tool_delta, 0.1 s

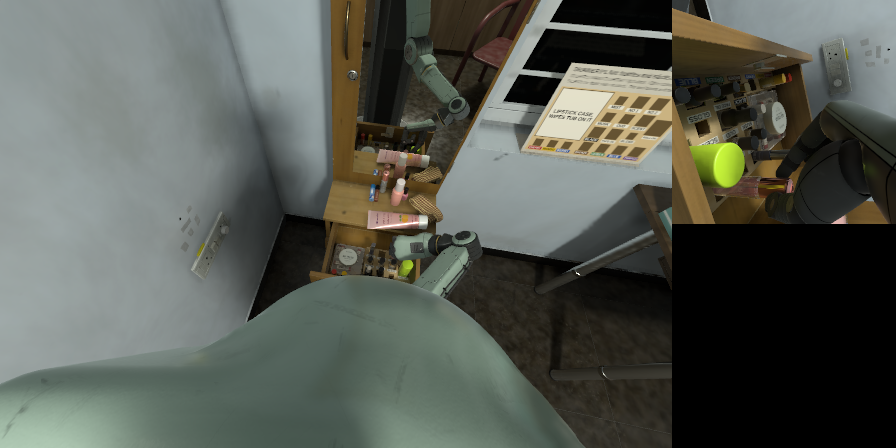R 225 884 429, -10 82 56, -99 -2 -16, 8, tips 19 37 148, 21 74 150, 8 54 76, -14 51 67. Base. Camera 1005, 0 86 51, 100 0 0

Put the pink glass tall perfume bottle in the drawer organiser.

R504500506500500500492t501512497i502487496m500499501r500500500 B500500500
